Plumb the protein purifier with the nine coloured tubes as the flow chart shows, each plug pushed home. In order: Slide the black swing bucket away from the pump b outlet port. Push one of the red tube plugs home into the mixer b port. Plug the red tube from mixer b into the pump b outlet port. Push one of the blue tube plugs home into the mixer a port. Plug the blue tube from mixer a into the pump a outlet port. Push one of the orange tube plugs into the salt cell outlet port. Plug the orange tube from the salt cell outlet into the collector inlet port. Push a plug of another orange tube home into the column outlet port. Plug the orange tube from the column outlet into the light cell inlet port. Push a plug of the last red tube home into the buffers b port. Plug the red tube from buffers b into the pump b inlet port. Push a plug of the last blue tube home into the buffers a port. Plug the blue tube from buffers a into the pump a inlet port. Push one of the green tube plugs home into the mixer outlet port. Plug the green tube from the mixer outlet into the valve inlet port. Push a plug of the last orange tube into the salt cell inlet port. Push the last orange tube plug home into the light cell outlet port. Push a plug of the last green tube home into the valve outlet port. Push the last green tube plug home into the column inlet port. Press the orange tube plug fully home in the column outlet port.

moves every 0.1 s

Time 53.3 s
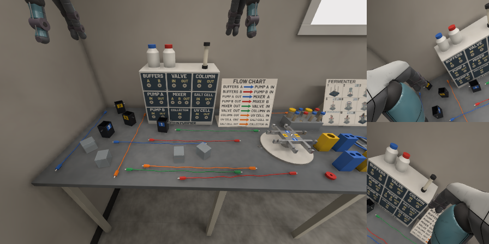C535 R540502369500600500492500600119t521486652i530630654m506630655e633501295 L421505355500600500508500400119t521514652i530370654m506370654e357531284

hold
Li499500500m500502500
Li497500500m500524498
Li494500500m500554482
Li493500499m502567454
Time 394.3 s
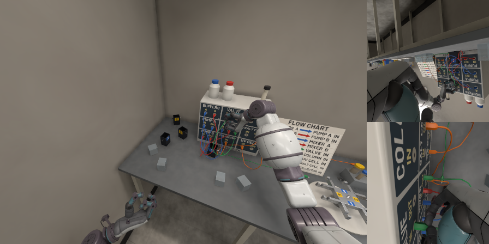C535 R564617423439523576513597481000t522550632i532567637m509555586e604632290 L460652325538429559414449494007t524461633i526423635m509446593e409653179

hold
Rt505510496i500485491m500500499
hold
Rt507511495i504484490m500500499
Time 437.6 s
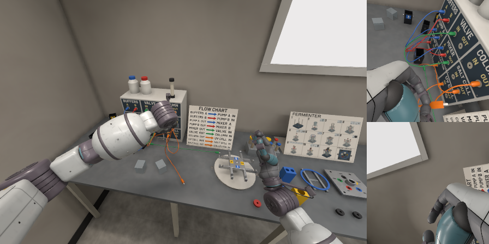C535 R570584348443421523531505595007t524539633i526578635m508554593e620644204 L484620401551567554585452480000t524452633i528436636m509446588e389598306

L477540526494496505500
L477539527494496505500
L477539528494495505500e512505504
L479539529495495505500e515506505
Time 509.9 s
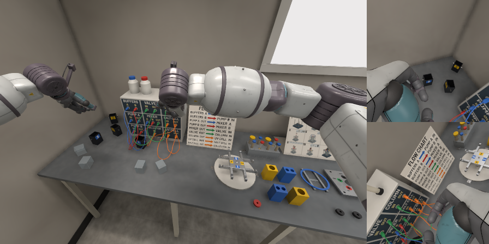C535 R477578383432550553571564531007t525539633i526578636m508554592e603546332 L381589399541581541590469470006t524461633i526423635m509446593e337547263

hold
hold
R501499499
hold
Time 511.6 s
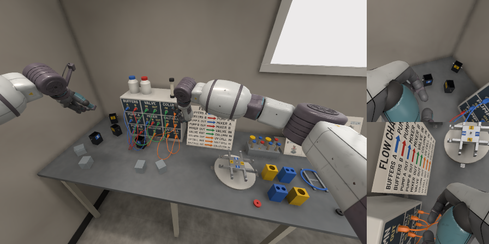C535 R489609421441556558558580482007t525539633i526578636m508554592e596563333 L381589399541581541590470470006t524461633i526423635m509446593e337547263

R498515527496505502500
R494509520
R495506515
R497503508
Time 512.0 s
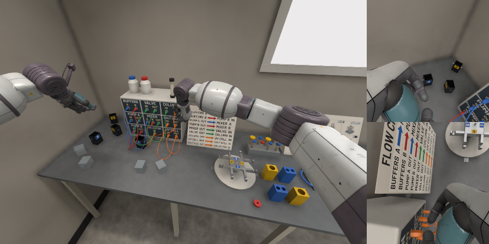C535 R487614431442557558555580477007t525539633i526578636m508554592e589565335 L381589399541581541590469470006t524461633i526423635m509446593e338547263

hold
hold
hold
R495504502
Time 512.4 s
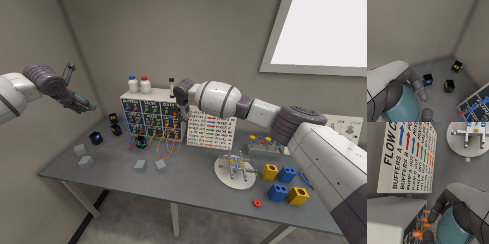C535 R487615432442557559556580477007t525539633i526578636m508554592e588565336 L381589399541581541590469470006t524461633i526423635m509446593e337547263

R491508504
R489511504
R491509503
R494505501
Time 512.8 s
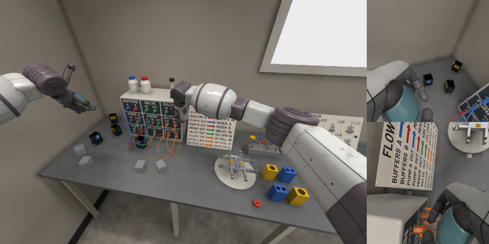C535 R484618433442557559556580477007t525539633i526578636m508554592e584567337 L381589399541581541590469470006t524461633i526423635m509446593e338547263

hold
R501500499
Ri500498500
R500501500t500504500i501495500
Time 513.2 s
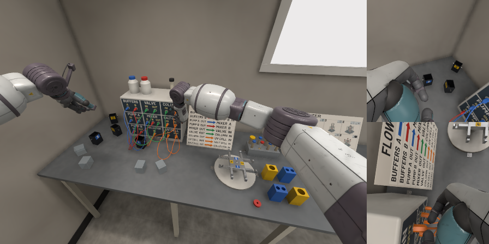C535 R483619433442557559555580477007t525539633i526577636m508554592e583567337 L381589399541581541590469470006t524461633i526423635m509446593e337547263

Ri501495500
Rt500504500i501495500
Rt500499500i501495500
Ri500495500
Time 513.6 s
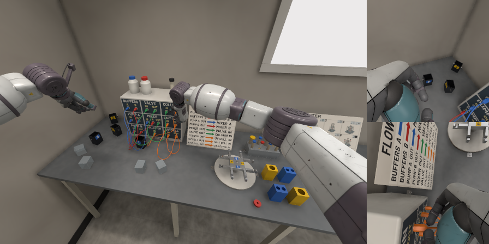C535 R483619433442557559556580477001t524542634i527571636m508554592e583567337 L381589399541581541590469470006t524461633i526423635m509446593e338547263

Ri500495500
Rt500503499i500498499
Rt501512496i502491495m500500498
Rt500504500i501497500m500500501
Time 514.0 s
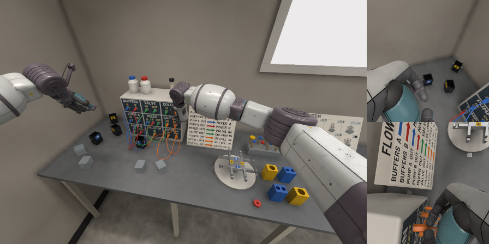C535 R483619433442557559556580477000t524542633i528567635m508554592e583567337 L381589399541581541590469470006t524461633i526423635m509446593e338547263

Rt500503499i500498499m500500501
Rt502513494i502488494m500500498
Rt503523488i504480487m501499496
Rt504527484i505477483
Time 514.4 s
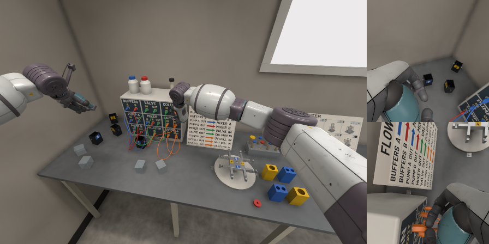C535 R483619433442557559556580477000t522544633i529566636m508554590e583567337 L381589399541581541590469470006t524461633i526423635m509446593e337547263

Ri504477483m500500496
Rt506523486m500500496
Rt505523487i505479485m500500496
Rm500500496
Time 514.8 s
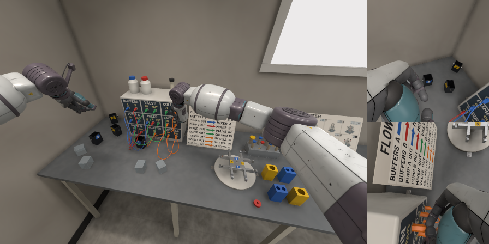C535 R482619433442557559556580477000t523548632i528563634m509554585e583567337 L381589399541581541590469470006t524461633i526423635m509446593e338547263

Ri505478484m500500496
Rm500500496
Rt505523486m500501497
R502499506m500501498
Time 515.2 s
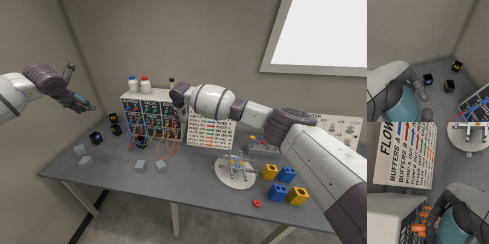C535 R482619433442557559556580477000t523549632i528564635m509554580e583567337 L381589399541581541590469470006t524461633i526423635m509446593e338547263

R503499509m500501498
R504499512m500501498
R504499514
R505499514
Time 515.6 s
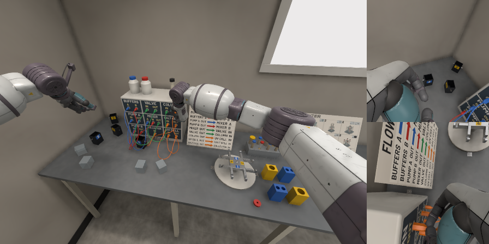C535 R482619435442557558556580477000t522549632i528564635m509555578e582567338 L381589399541581541590469470006t524461633i526423635m509446593e338547264

hold
hold
R504500506
R502500500
R502500500t504515490i503485489m500500503
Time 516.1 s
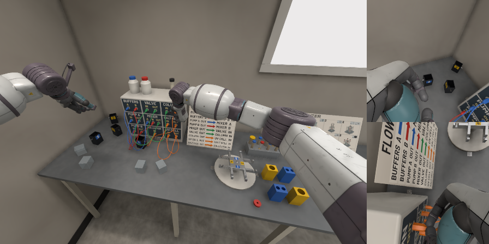C535 R482619434443557559556580477000t522549633i528564635m509555578e583567337 L381589399541581541590469470006t524461633i526423635m509446593e338547263

R502500500t502501497i500501496m500499507
Rt502491501i499512500m500499513
Rt502490502i498514501
Rt502490502i498513502m500498505
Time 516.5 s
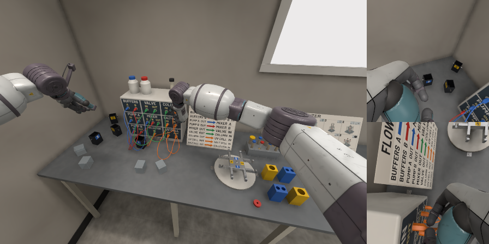C535 R482619433443557559556580477001t524542633i527573634m509554590e583567337 L381589399541581541590469470006t524461633i526423635m509446593e338547263

Rt501495501i499505501m500500503
Rt500499499
Rt500501499i500499500
hold
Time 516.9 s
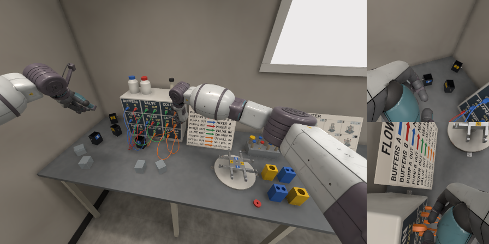C535 R482619433442557559556580477008t524538633i526578635m509554593e583567337 L381589399541581541590469470006t524461633i526423635m509446593e337547263

Rt500501500
hold
R501500500
R504496499
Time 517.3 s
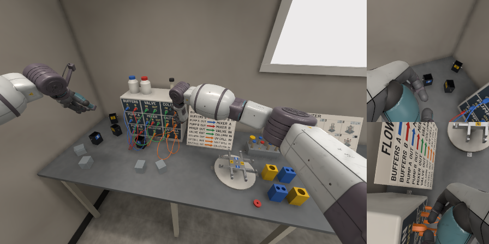C535 R482619433442557559556580477007t524539633i526578635m509554593e583567337 L381589399541581541590469470006t524461633i526423635m509446593e337547263

R509492497
R514484488500501501500
R518479476499501502500
R521474467499501502500
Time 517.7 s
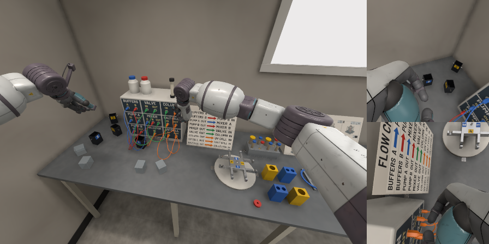C535 R488613428443556559554580476007t524539633i526578635m509554593e591565335 L381589399541581541590469470006t524461633i526423635m509446593e338547262

R522472461499501503500
R522471458499501503500
R523471458500500503500
R522470459502499503500e540488480
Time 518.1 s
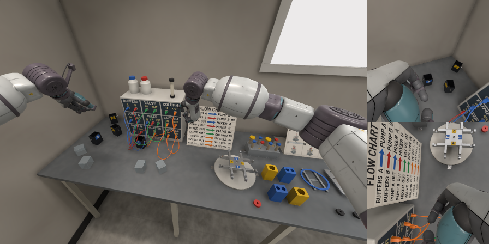C535 R499599409441553561550583476007t524539633i526578635m509554593e608562328 L381589399541581541590469470006t524461633i526423635m509446593e338547263

R523470460503498502500
R523470460504496501500
R523471459505494501500
R523471460506493500500
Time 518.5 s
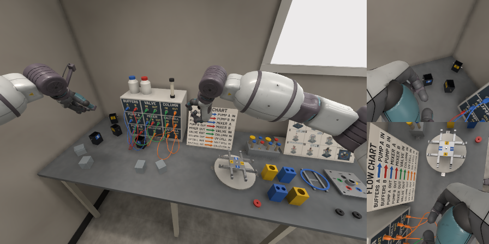C535 R507588394438549561550585483007t524539633i526578635m509554593e624557318 L381589399541581541590469470006t524461633i526423635m509446593e338547263

R522472461507493499500
R518477466507493499500
R514483473506494499500
R507490485503496499500e514493488
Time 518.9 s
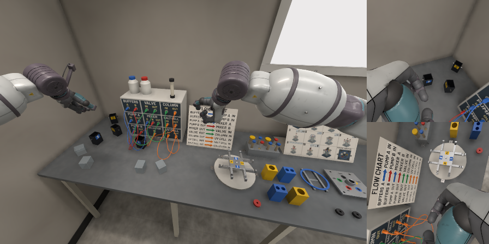C535 R516578379433543560552585498007t524539633i526578635m509554593e637554308 L381589399541581541590469470006t524461633i526423635m509446593e337547263

R502496495
hold
R499500501500500500500
hold
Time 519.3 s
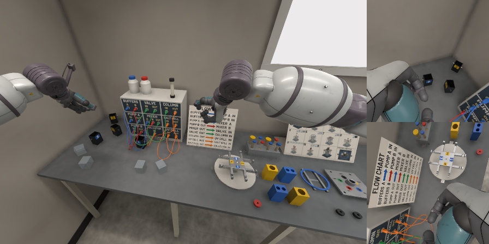C535 R516577378432543559553585498007t524539633i526578635m509554593e638553307 L381589399541581541590469470006t524461633i526423635m509446593e338547262

hold
hold
hold
hold
hold
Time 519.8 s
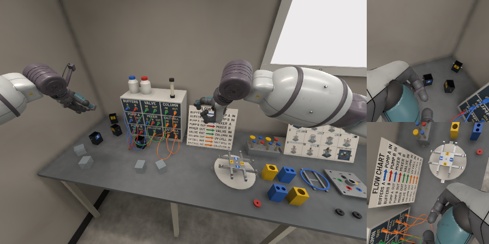C535 R516577378432543559553585498007t524539633i526578635m509554593e638553307 L381589399541581541590469470006t524461633i526423635m509446593e338547263

hold
hold
hold
hold
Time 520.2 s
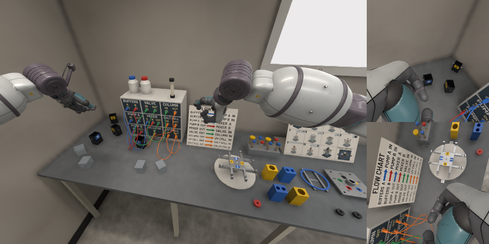C535 R516577378432543559552585498007t524539633i526578635m509554593e638553307 L381589399541581541590469470006t524461633i526423635m509446593e337547263

hold
hold
hold
hold
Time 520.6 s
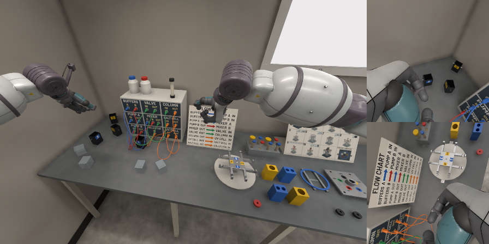C535 R516577378432543559553585498007t524539633i526578635m509554593e638553307 L381589399541581541590469470006t524461633i526423635m509446593e338547263

done
